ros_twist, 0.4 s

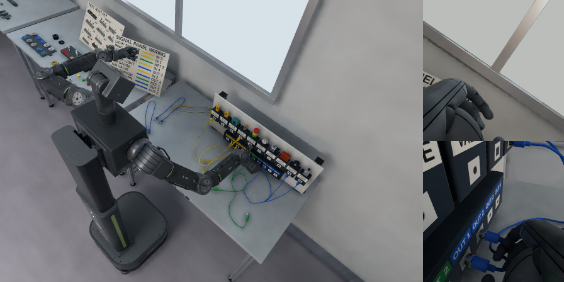R 640 -448 53, 58 15 -80, 2 -98 -17, 10, tips 15 24 91, 15 57 92, 5 36 61, -8 34 53, -18 32 50. L 506 401 388, 55 -79 -26, -82 -57 0, 14, tips 14 -21 90, 14 -58 91, 5 -37 62, -9 -33 56, -18 -33 50. Base. Camera -281 -699 1390, 51 33 -79, 66 -74 13

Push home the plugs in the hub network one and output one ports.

right_twist: {linear: {x: -0.064, y: -0.012, z: 0.074}, angular: {x: 0.00, y: 0.00, z: 0.00}}
right_gripper: {position: 0.015}
right_thumb: {thumb_x: -0.003, thumb_y: -0.007, thumb_z: -0.001}
right_index: {index_x: -0.002, index_y: 0.003, index_z: 0.000}
right_middle: {middle_x: 0.000, middle_y: 0.000, middle_z: 0.001}
right_ring: {ring_x: 0.000, ring_y: 0.000, ring_z: 0.003}
right_little: {little_x: 0.000, little_y: 0.000, little_z: 0.000}
left_twist: {linear: {x: -0.001, y: 0.000, z: 0.001}, angular: {x: 0.00, y: 0.00, z: 0.00}}
left_gripper: {position: 0.014}
left_thumb: {thumb_x: 0.000, thumb_y: 0.000, thumb_z: 0.000}
left_index: {index_x: 0.000, index_y: 0.000, index_z: 0.000}
left_middle: {middle_x: 0.000, middle_y: 0.000, middle_z: 0.000}
left_ring: {ring_x: 0.000, ring_y: 0.000, ring_z: 0.000}
left_little: {little_x: 0.000, little_y: 0.000, little_z: 0.000}
cmd_vel: {linear: {x: 0.000, y: 0.000}, angular: {z: -0.002}}
